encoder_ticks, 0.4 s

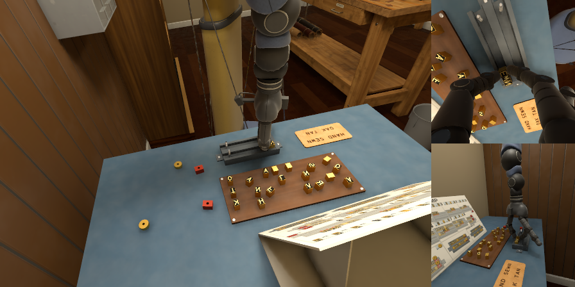R joints -15 106 -53 121 -21 -14 7, 250 -668 53, 0 1 -100, -15 99 1, 64, tips 0 -16 176, 15 15 178, -15 125 157. Torso joints 885. Base. Camera 353 -1179 528, -34 65 -68, 92 38 -10
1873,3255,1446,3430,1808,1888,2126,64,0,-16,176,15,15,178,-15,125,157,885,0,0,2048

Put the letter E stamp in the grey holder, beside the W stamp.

1873,3248,1451,3427,1802,1885,2126,49,0,-9,173,15,2,173,-15,127,155,885,0,0,2048
